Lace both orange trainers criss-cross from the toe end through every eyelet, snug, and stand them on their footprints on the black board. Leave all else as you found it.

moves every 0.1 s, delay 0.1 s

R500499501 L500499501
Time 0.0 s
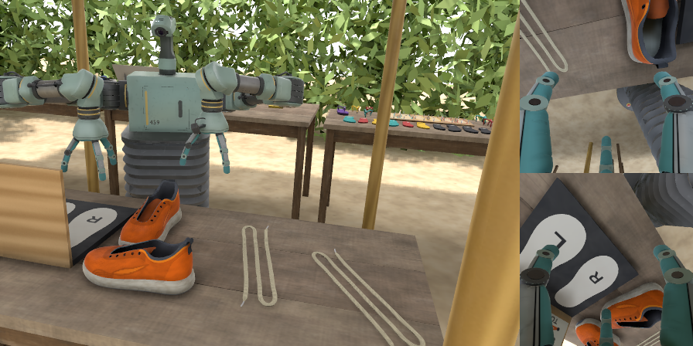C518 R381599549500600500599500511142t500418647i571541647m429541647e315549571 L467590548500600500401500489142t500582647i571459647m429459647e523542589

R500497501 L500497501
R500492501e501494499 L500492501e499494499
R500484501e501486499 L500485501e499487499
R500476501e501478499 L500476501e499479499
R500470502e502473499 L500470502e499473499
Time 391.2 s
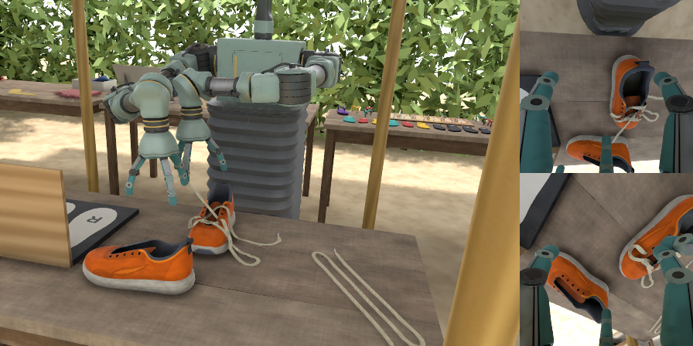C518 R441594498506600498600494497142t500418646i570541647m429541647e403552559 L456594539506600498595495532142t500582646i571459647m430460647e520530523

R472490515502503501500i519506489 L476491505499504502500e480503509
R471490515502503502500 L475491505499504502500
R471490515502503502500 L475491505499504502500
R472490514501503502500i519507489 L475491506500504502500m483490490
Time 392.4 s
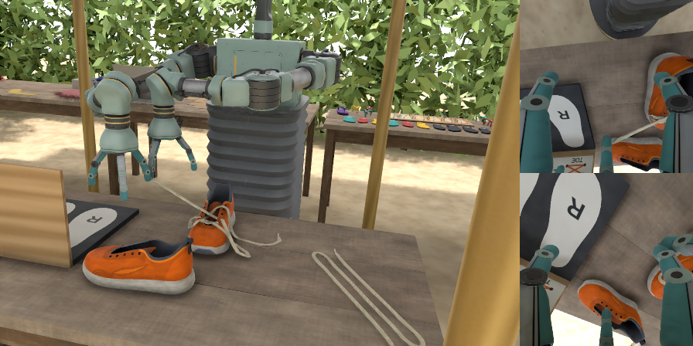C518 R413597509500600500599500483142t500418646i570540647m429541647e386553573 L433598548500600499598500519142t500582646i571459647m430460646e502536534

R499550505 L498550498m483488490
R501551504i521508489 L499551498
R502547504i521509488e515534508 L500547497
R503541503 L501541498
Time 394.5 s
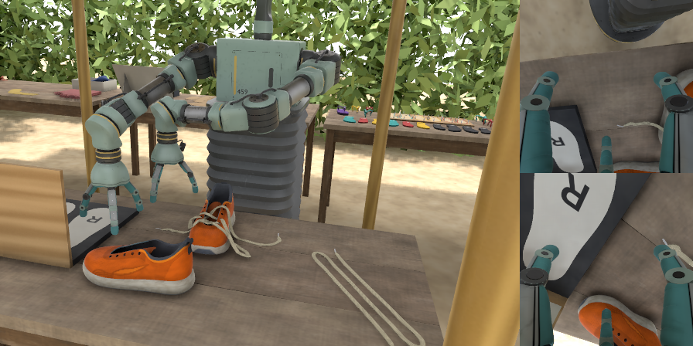C518 R408616503500600500599500483142t500418646i571541646m429541647e393564572 L434616554500600498598501518142t500581646i571459647m429459646e502551537

hold
hold
hold
R508481503 L507482496t500495500i496502500m504502500
R515467505 L514465491500501500500t500487500i489506500m511506500
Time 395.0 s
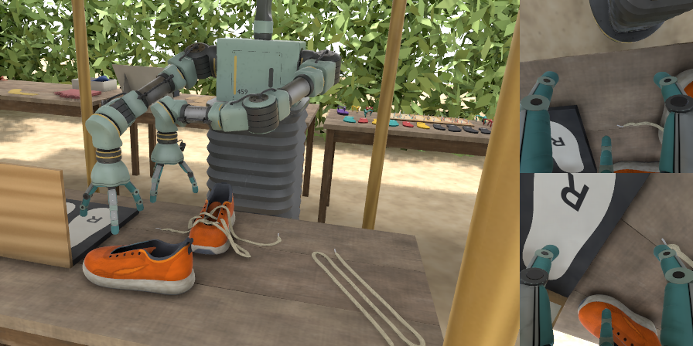C518 R409616503500600500599500483142t500418646i571541646m429541647e393564572 L434616554500600498598501518142t500581646i571459647m430459646e502551537

R517466506500499500500 L526450484500503500500t500488500m510506500
R515480507500498500500 L538448481500505500500t500491500i491505499m510506500e532466473
R513493510500497499500 L546452478500506500500t500494500i491505499m510506500
R514497512499495499500 L549457477501507500500t500496500i490506500m510506500
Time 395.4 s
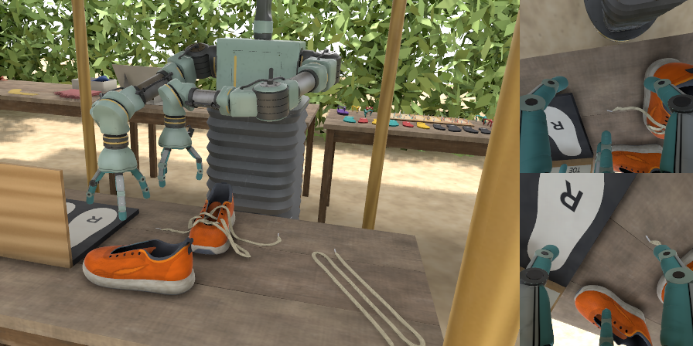C518 R414607505500600500599500485142t500418646i571541646m429541647e391559571 L443601549499600498599501514118t500567647i558466647m442467647e508541530

R517498515499494499500 L551464477501507499500t500495500i490506500m510506500
R521498517499493498500 L552469477501507499500t500494500i489506500m510506500e549482481
R524497520499492498500 L553477477500507499500t500492500i490506500m510506500
R526497522498491498500 L553485477500506499500t500492500i490506499m510506498
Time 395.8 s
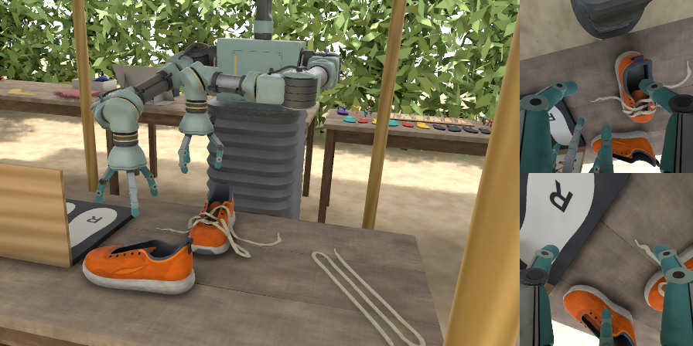C518 R419607510502600498600498491142t500418646i571541646m429541647e389560573 L459589540499600499600501506094t500560647i546474647m455474647e525532522

R528497523498490498500e499508506 L552493477500506499500t500491500i490506494m510506493
R530497525498490498500e500509506 L550500478500506499500t500491500i490506491m510506489
R532497527498489498500e501509505 L547507479500506500500t500491500i489506488m511506488
R534496528498489498500e501508504 L545512480500505500500t500488494i490506491m510506492
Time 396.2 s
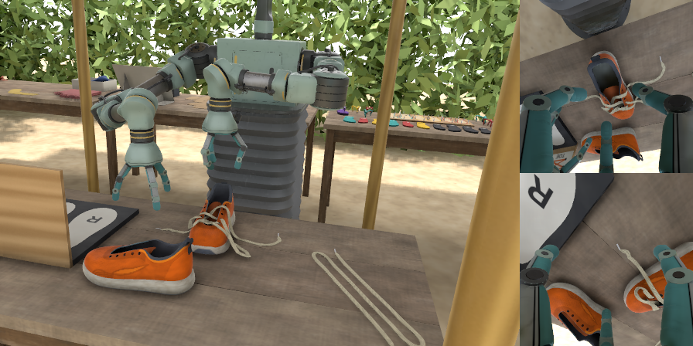C518 R429606517504600496600496503142t500418646i571541646m429541647e388563576 L476587532500600499600500499065t500549647i532481639m469482638e543530517

R536497530497488498500 L542516481500505500500t500488490i490505495m510505496
R538497531497487497500 L539519483500505499500t500488487i491505498m509505499
R540497533497486497500 L536521485500505499500t500489492i489506500m511506500
R541496534497486497500 L533523486500505500500t500491496i491505500m504503500e532527508
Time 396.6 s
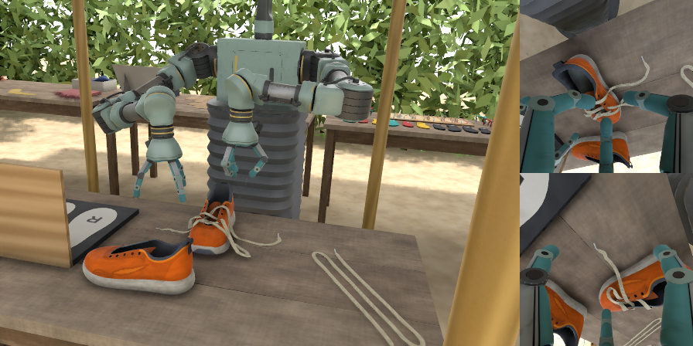C518 R441605526507599493598494517142t500418646i571541646m429541647e388565577 L490593525500600499600500493037t500533635i521488633m480488633e558536517

R543496536496485498500 L530523488500504500500t500493499i496503500m504503500e529527509
R542499535496486498500 L527523488500504500500t500494499i497502500m503502500e526527510
R531513526497489498500 L525523489500503500500t500494500
R516528514e514532513 L523522490500503500500t500495500
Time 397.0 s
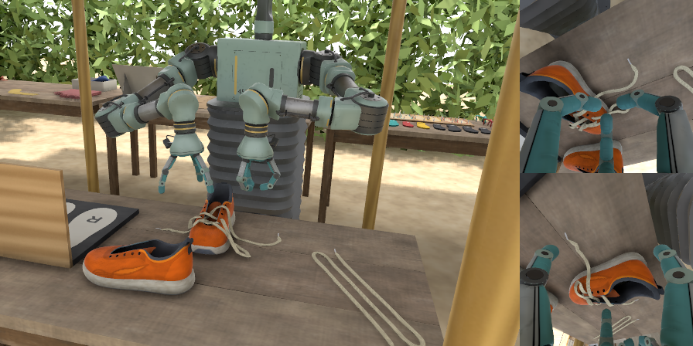C518 R456605537511599490594493534142t500418646i571541646m429541647e391567576 L500601520500600500599500488021t500523633i514492633m486492633e569545520

R505536505e513536519 L520522492500503500500t500495500
R500535501e512533519 L518520492500503499500t500495500
R499532501e510527518 L516519493500503500500t500499499i498501499m502501499
R500529501e510524517 L515518494500503500500t500497498i496503497m504502497
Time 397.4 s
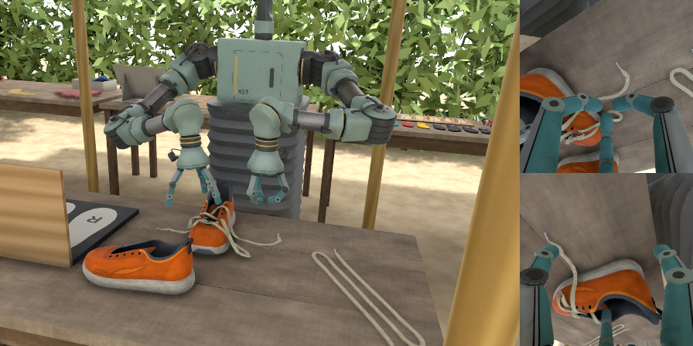C518 R458616539513599490593492537142t500418646i571541646m429541647e395578581 L506609517500600500599500484015t500517633i513493633m487493633e576552523

R500522501e508518513 L514517495500503500500t500498500i501500500m500499500
R500514501e507512508 L513516495i502499501
R500507500 L511514495500502500500
L510513496500502500500
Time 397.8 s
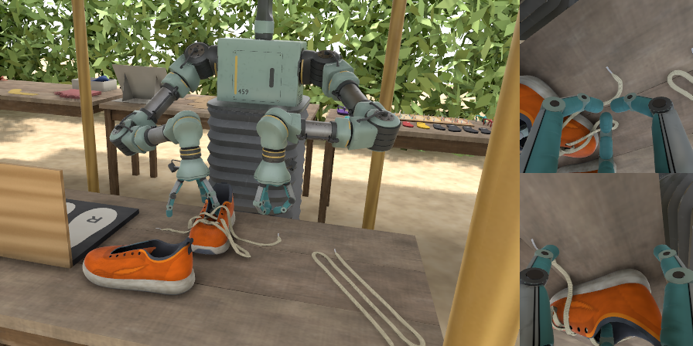C518 R458624539513599490592492537142t500418646i571541646m429542647e397584586 L511615515500600500598500481013t500515633i513493632m488492632e580556526

R500501500m499499499 L509511497m499500500
R500501501 L507510498
R500501501 L506507498499501500500
R500501501m499498500 L505506499
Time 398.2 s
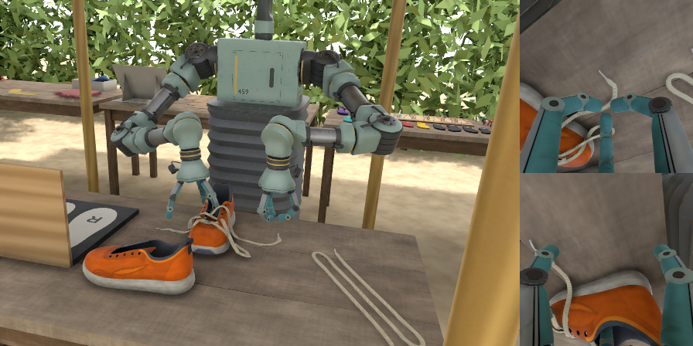C518 R458625539513599490592492537142t500418646i571541646m429542646e398585587 L514619513500600501598500479014t500515633i513493633m487492632e582559528

R500501501 L504505499500501500500
R500501501 L503504499500501500500
R500501501m500498501
R500501501 L502501500
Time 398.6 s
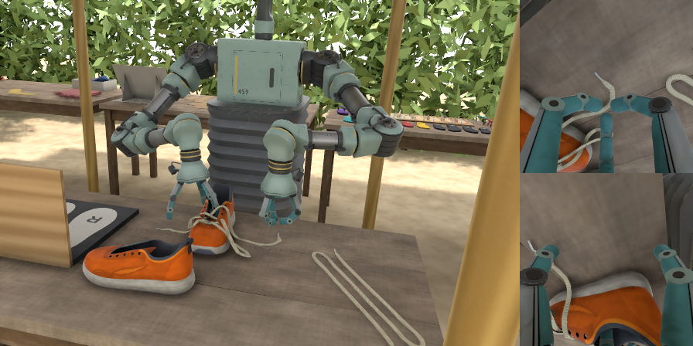C518 R458625539513599490592492537142t500418646i571541646m429542646e398586587 L515621512500600500598500478014t500515633i513493633m487492632e583561529

hold
Rm500498501
hold
R500500500
hold
Rm500497500 L500502501500499500500
L502517500500492500500
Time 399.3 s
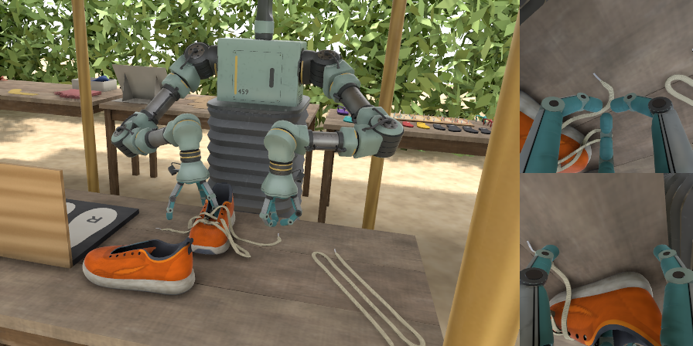C518 R458626539513599490592492537142t500418646i571541646m429541647e398586588 L516622512500600500598500478014t500515633i513493633m487492632e584561529

L504532499500485500500
Rm501498501 L505533499500486500500
L503523500
Rm501497501 L501512500
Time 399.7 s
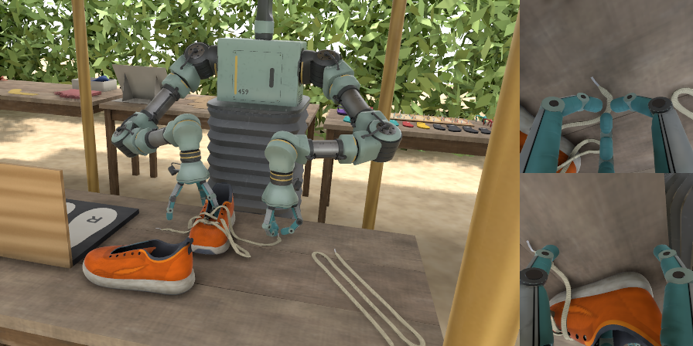C518 R458626539513599490592492537142t500418646i571541646m429541646e398586588 L517630512500600501600500490014t500515633i513493633m487492632e584566531

L500508501
L500505501
hold
hold
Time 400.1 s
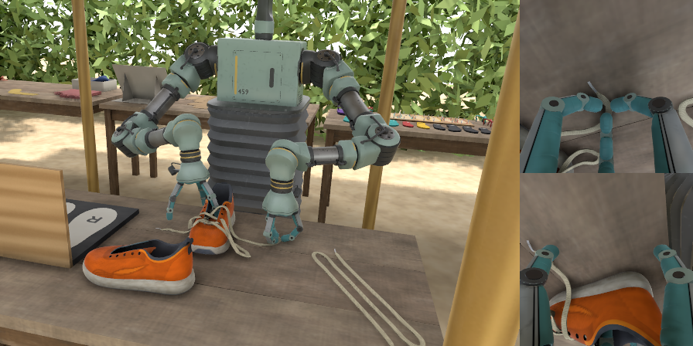C518 R458626539513599490592492537142t500418646i571541646m429541646e398586588 L517634512500600500600500492014t500515633i513493633m487492632e584568533

hold
Lm500500501
hold
hold
L500500501
hold
L500500501500499500500
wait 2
Lt500496500i496502500m504502501
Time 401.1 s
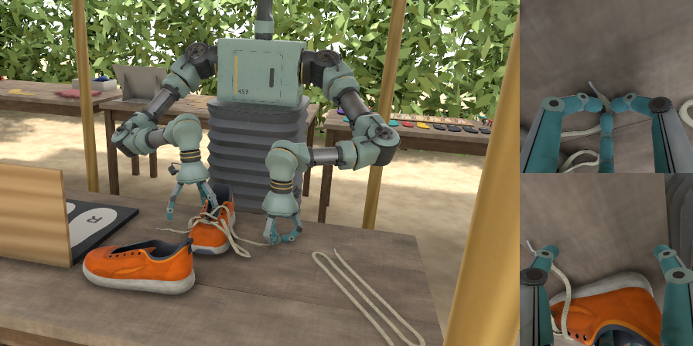C518 R458626539513599490592492537142t500418646i571541646m429541646e398586588 L517634512500600500600500493014t500515633i513493633m487493632e583568533

Lt500495500i495502500m504502500
Lt500495500i495502500m504502500
Lt500495500i495503500m504502500
L500499501t500495500i495503500m504502501
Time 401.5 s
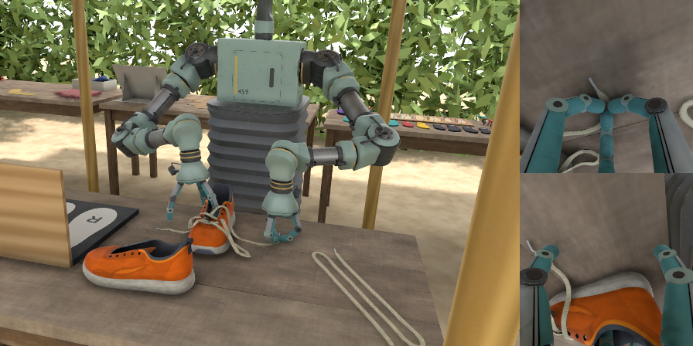C518 R458626539513599490592492537142t500418646i571541646m429541646e398586588 L517634512500600500600500493005t500511633i509494633m491495632e583568533

Rm501497501 Lt500495500i495503500m504502501
L500500501t500494499i495503499m504502500
Lt500498499i494504499m501500500
L500500501t500496497i495503496m504502497
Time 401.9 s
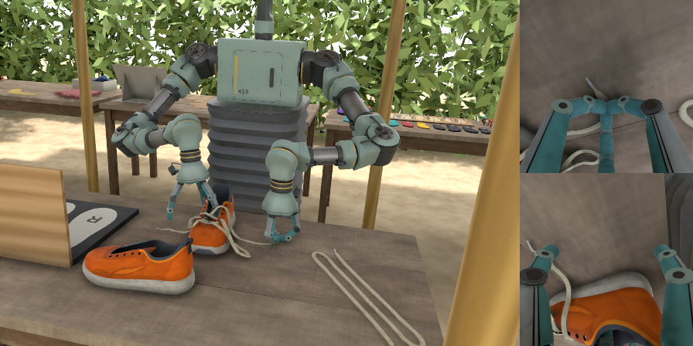C518 R458626539513599490592492537142t500418646i571541646m429541646e398586588 L517634512500600500600500493000t500507634i506496635m493496633e583568533

Lt500494495i492505493m506504495
Lt500493495m507504495
hold
L500499501
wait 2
L499487499
L498473497500499500500
L495457491
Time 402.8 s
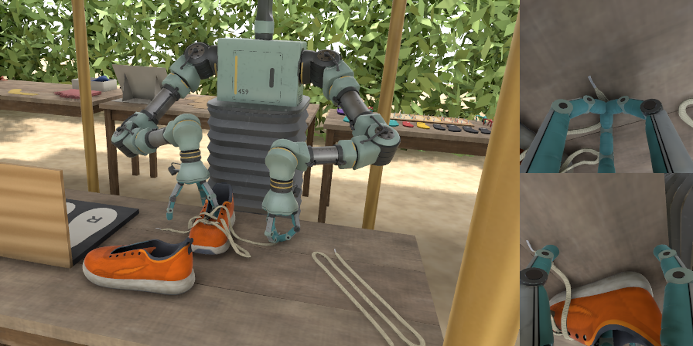C518 R458626539513599490592492537142t500418646i571541646m429541647e398586588 L517632512500600500600500493000t500507634i506496635m494497633e583568532

L492448486500498500500
L489442481500498500500
L486439477500498500500
L485437476500498500500
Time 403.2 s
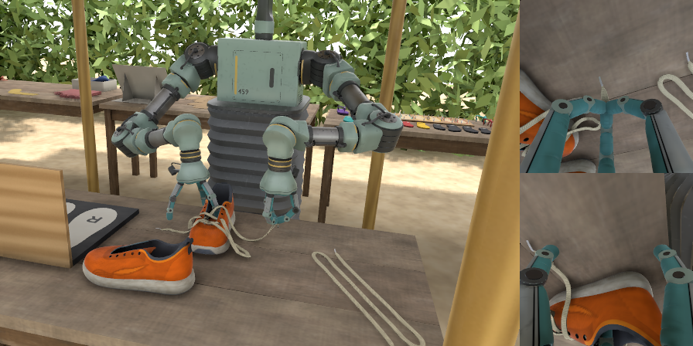C518 R458626539513599490592492537142t500418646i571541646m429541647e398586588 L514615507500600500600500495000t500507634i506496635m494497633e582558527

L485437475
L486437475500498500500e480458485
L488437476e479459487
L495437478500498500500
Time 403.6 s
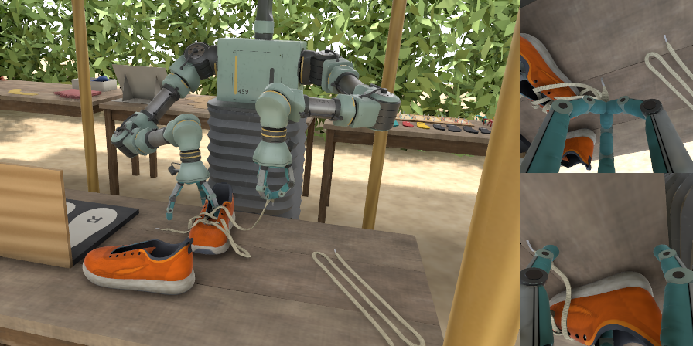C518 R458626539513599490592492537142t500418646i571541646m429541647e398586588 L509595498500600500600500497000t500507634i506496635m494497633e576542521

L503437481500498500500
L514437485
L522437487500498500500
L527438489500498500500
